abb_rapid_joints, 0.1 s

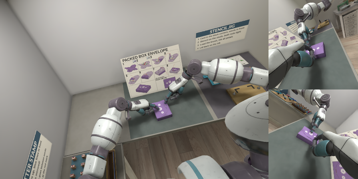R joints 98 36 -71 94 95 -61 -37, 736 10 35, 0 9 -100, 8 99 9, 0, tips 45 96 117, 40 135 150, 7 50 80. L joints 75 58 -45 103 101 -63 -43, 686 233 30, -1 -17 -98, -30 94 -16, 0, tips 44 -96 117, 40 -136 150, 8 -50 81. Torso joints 367. Base. Camera -7 311 991, 70 -4 -71, -26 -95 -20
T_ROB_R: MoveAbsJ [98.0,35.6,-70.9,93.8,95.1,-60.6,-36.6], vmax, fine, tool0;
T_ROB_R: g_MoveTo 0.0;
T_ROB_R: Set_thumb [44.6,96.1,116.9];
T_ROB_R: Set_index [40.2,135.0,150.0];
T_ROB_R: Set_middle [7.3,50.4,79.7];
T_ROB_L: MoveAbsJ [74.9,58.1,-45.1,102.8,101.2,-63.5,-43.3], vmax, fine, tool0;
T_ROB_L: g_MoveTo 0.0;
T_ROB_L: Set_thumb [44.1,-95.8,117.3];
T_ROB_L: Set_index [39.7,-136.2,149.7];
T_ROB_L: Set_middle [7.9,-50.4,80.6];
Set_torso [367.0];
Set_base [0.0,0.0,0.0];

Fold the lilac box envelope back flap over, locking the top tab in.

T_ROB_R: MoveAbsJ [98.8,35.5,-71.1,94.1,94.6,-61.4,-35.7], vmax, fine, tool0;
T_ROB_R: Set_thumb [44.6,96.0,116.8];
T_ROB_R: Set_index [40.0,132.0,151.1];
T_ROB_R: Set_middle [7.3,49.8,79.9];
T_ROB_L: MoveAbsJ [75.4,58.2,-45.1,103.2,101.0,-63.9,-42.6], vmax, fine, tool0;
T_ROB_L: Set_thumb [44.2,-95.9,117.1];
T_ROB_L: Set_index [39.7,-136.1,149.0];
T_ROB_L: Set_middle [7.9,-50.4,80.5];
